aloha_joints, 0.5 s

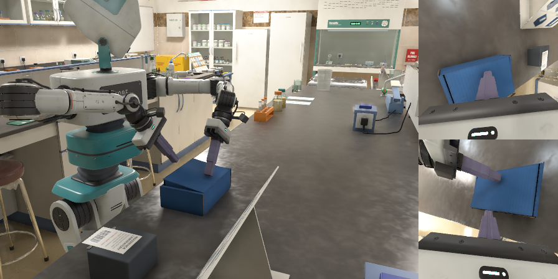R joints 109 45 -106 132 86 -45 87, 381 -12 126, 23 56 -80, 12 -83 -55, 0. L joints 91 35 -91 94 105 -60 63, 505 14 95, 7 -54 -84, 12 -83 55, 0. Torso joints 385. Base. Camera 1096 -916 544, -51 81 -29, 84 54 0
[1.583, 0.606, -1.581, 1.641, 1.831, -1.040, 1.106, 0.00, 1.910, 0.792, -1.842, 2.296, 1.498, -0.782, 1.521, 0.00, 0.385, 0.000, 0.000, 0.000]

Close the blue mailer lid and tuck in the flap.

[1.600, 0.630, -1.574, 1.664, 1.840, -1.056, 1.109, 0.00, 1.854, 0.731, -1.865, 2.100, 1.565, -0.741, 1.353, 0.00, 0.385, 0.000, 0.000, 0.000]
